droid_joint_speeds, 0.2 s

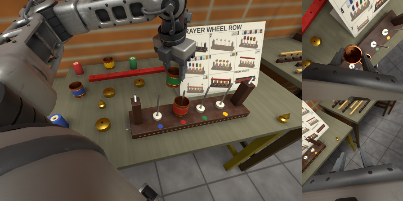R joints 87 93 -61 131 -95 71 32, 413 -339 1018, 70 10 -71, 15 -99 0, 43. L joints 95 57 -83 116 -93 90 50, 441 216 920, 25 -4 -97, -16 -99 0, 51. Torso joints 298. Base. Head 38 46. Camera 103 50 1172, 54 43 -73, 62 -79 0

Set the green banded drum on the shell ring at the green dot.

[0.01, 0.01, -0.04, 0.02, -0.02, -0.02, 0.01, 0.60, 0.19, -0.71, 0.09, -0.34, 0.12, 0.22, 0.38, 0.57, 0.009, 0.000, 0.000, 0.00, 0.00, 0.00]
